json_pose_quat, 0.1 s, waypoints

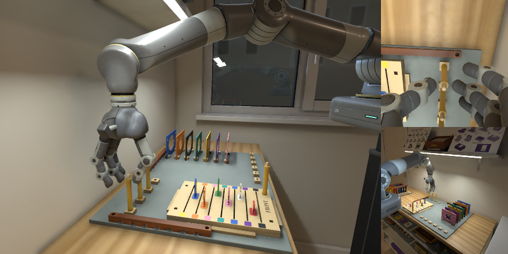R 796 106 126, 0 0 -100, 97 -24 0, 24, tips 0 -25 176, 30 37 178, 0 22 178, -30 37 178. Base. Camera 652 612 361, -3 -98 -21, -100 3 1
{"arm": {"position": [0.796, 0.106, 0.126], "rotation": [0.001, 0.787, 0.617, -0.001], "gripper": 0.024, "thumb": [0.000, -0.025, 0.176], "index": [0.030, 0.037, 0.178], "middle": [0.000, 0.022, 0.178], "ring": [-0.030, 0.037, 0.178]}, "base": [0.000, 0.000, 0.000]}

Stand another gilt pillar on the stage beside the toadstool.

{"arm": {"position": [0.797, 0.106, 0.117], "rotation": [0.005, 0.788, 0.616, 0.006], "gripper": 0.025, "middle": [0.000, 0.023, 0.179]}, "base": [0.001, 0.000, 0.000]}
